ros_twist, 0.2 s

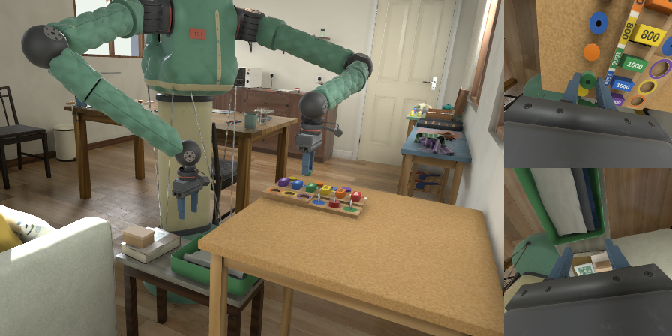R 567 -224 641, 0 0 -100, 56 -83 0, 60. L 776 108 820, 0 0 -100, 57 -82 0, 29. Base. Camera 1693 -609 1151, -84 47 -28, 47 88 5

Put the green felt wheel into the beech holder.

right_twist: {linear: {x: 0.000, y: 0.000, z: 0.000}, angular: {x: 0.00, y: 0.00, z: 0.00}}
right_gripper: {position: 0.060}
left_twist: {linear: {x: 0.092, y: -0.005, z: 0.049}, angular: {x: 0.00, y: 0.00, z: 0.00}}
left_gripper: {position: 0.024}
cmd_vel: {linear: {x: 0.000, y: 0.000}, angular: {z: 0.00}}
